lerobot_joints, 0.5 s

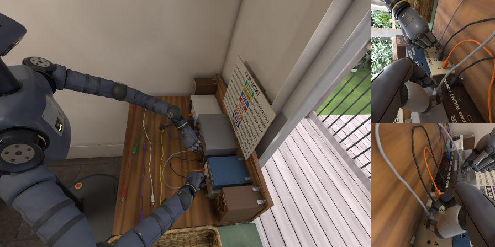R joints 60 60 -86 85 115 -15 -95, 627 -304 42, 64 -9 -76, 23 97 8, 2, tips 15 35 124, 16 57 126, 6 45 63, -10 43 56, -22 42 51. L joints 62 1 -66 56 73 -41 -79, 671 -143 106, 65 -17 -74, 26 96 0, 2, tips 17 -35 125, 16 -58 126, 7 -46 62, -10 -43 56, -22 -42 51. Torso joints 707. Base. Camera 362 -593 870, 30 60 -74, 93 -36 9
{"right_j1.pos": 60.0, "right_j2.pos": 60.2, "right_j3.pos": -85.8, "right_j4.pos": 84.8, "right_j5.pos": 115.1, "right_j6.pos": -15.0, "right_j7.pos": -95.0, "right_grip.pos": 2, "right_thumb_x.pos": 15.3, "right_thumb_y.pos": 34.6, "right_thumb_z.pos": 123.8, "right_index_x.pos": 15.8, "right_index_y.pos": 57.4, "right_index_z.pos": 126.0, "right_middle_x.pos": 6.2, "right_middle_y.pos": 44.8, "right_middle_z.pos": 62.8, "right_ring_x.pos": -10.0, "right_ring_y.pos": 43.2, "right_ring_z.pos": 56.1, "right_little_x.pos": -21.9, "right_little_y.pos": 42.0, "right_little_z.pos": 50.9, "left_j1.pos": 62.4, "left_j2.pos": 0.7, "left_j3.pos": -65.9, "left_j4.pos": 56.0, "left_j5.pos": 72.6, "left_j6.pos": -41.1, "left_j7.pos": -79.4, "left_grip.pos": 2, "left_thumb_x.pos": 16.5, "left_thumb_y.pos": -35.3, "left_thumb_z.pos": 124.5, "left_index_x.pos": 15.7, "left_index_y.pos": -58.0, "left_index_z.pos": 125.8, "left_middle_x.pos": 6.9, "left_middle_y.pos": -45.7, "left_middle_z.pos": 62.1, "left_ring_x.pos": -10.0, "left_ring_y.pos": -43.2, "left_ring_z.pos": 55.6, "left_little_x.pos": -21.9, "left_little_y.pos": -41.7, "left_little_z.pos": 50.6, "t1.pos": 706.9, "forward.pos": 0.0, "left.pos": 0.0, "turn_left.pos": 0.0}

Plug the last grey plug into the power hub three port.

{"right_j1.pos": 60.0, "right_j2.pos": 60.1, "right_j3.pos": -85.7, "right_j4.pos": 84.7, "right_j5.pos": 115.1, "right_j6.pos": -15.1, "right_j7.pos": -95.1, "right_grip.pos": 0, "right_thumb_x.pos": 17.1, "right_thumb_y.pos": 46.3, "right_thumb_z.pos": 119.9, "right_index_x.pos": 18.2, "right_index_y.pos": 44.8, "right_index_z.pos": 121.5, "right_middle_x.pos": 6.1, "right_middle_y.pos": 44.9, "right_middle_z.pos": 62.7, "right_ring_x.pos": -10.1, "right_ring_y.pos": 43.4, "right_ring_z.pos": 56.0, "right_little_x.pos": -21.5, "right_little_y.pos": 41.9, "right_little_z.pos": 50.9, "left_j1.pos": 62.4, "left_j2.pos": 0.5, "left_j3.pos": -65.8, "left_j4.pos": 55.5, "left_j5.pos": 72.7, "left_j6.pos": -40.6, "left_j7.pos": -80.0, "left_grip.pos": 0, "left_thumb_x.pos": 16.5, "left_thumb_y.pos": -48.3, "left_thumb_z.pos": 120.5, "left_index_x.pos": 17.7, "left_index_y.pos": -45.0, "left_index_z.pos": 121.1, "left_middle_x.pos": 6.9, "left_middle_y.pos": -45.7, "left_middle_z.pos": 62.0, "left_ring_x.pos": -10.2, "left_ring_y.pos": -43.5, "left_ring_z.pos": 55.5, "left_little_x.pos": -21.4, "left_little_y.pos": -41.4, "left_little_z.pos": 50.9, "t1.pos": 706.9, "forward.pos": 0.0, "left.pos": 0.0, "turn_left.pos": 0.0}
